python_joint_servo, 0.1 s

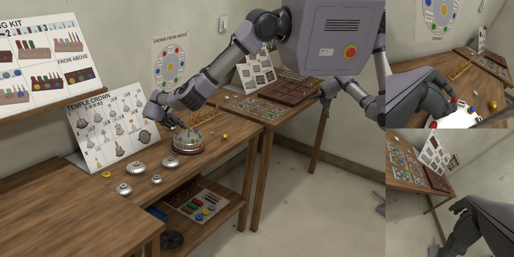R joints -34 8 138 149 63 -155, 308 -283 188, 12 -38 -92, 92 -30 25, 96, tips 15 -12 123, 26 105 124, 5 106 125, -16 106 122, -40 102 103. L joints -2 41 68 103 -59 -19, 396 409 88, -8 -79 -61, -99 -2 15, 3, tips 15 -33 125, 21 -57 126, 5 -45 64, -12 -43 57, -28 -40 51. Torso joints 660. Base. Camera -1170 741 888, 87 -21 -45, -21 -98 5
right.servo_j([-0.600, 0.138, 2.402, 2.599, 1.101, -2.705])
right.gripper.move(0.096)
right.move_thumb(0.015, -0.012, 0.123)
right.move_index(0.026, 0.105, 0.124)
right.move_middle(0.005, 0.106, 0.125)
right.move_ring(-0.016, 0.106, 0.122)
right.move_little(-0.040, 0.102, 0.103)
left.servo_j([-0.040, 0.716, 1.193, 1.789, -1.022, -0.323])
left.gripper.move(0.003)
left.move_thumb(0.015, -0.033, 0.125)
left.move_index(0.021, -0.057, 0.126)
left.move_middle(0.005, -0.045, 0.064)
left.move_ring(-0.012, -0.043, 0.057)
left.move_little(-0.028, -0.040, 0.051)
torso.move(0.660)
base.move(0.000, 0.000, 0.000)

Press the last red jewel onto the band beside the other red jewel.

left.servo_j([-0.038, 0.712, 1.188, 1.783, -1.022, -0.318])
left.gripper.move(0.000)
left.move_thumb(0.017, -0.041, 0.123)
left.move_index(0.020, -0.049, 0.123)
left.move_middle(0.005, -0.045, 0.066)
left.move_ring(-0.012, -0.042, 0.058)
left.move_little(-0.028, -0.040, 0.052)
